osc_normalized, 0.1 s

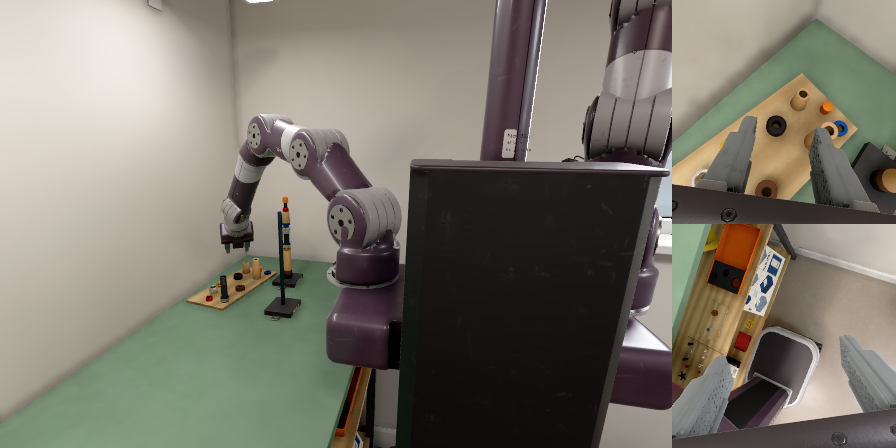R 286 -193 288, 24 36 -90, 51 -84 -20, 94. L 457 658 141, 61 36 -71, 52 -86 1, 48. Base. Camera -539 104 504, 94 21 -25, 22 -98 0

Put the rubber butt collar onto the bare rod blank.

[0.000, 0.000, 0.000, 0.000, 0.000, 0.000, -1.00, 0.067, 0.042, -0.094, 0.007, -0.011, -0.035, -0.01, 0.000, 0.000, 0.000]
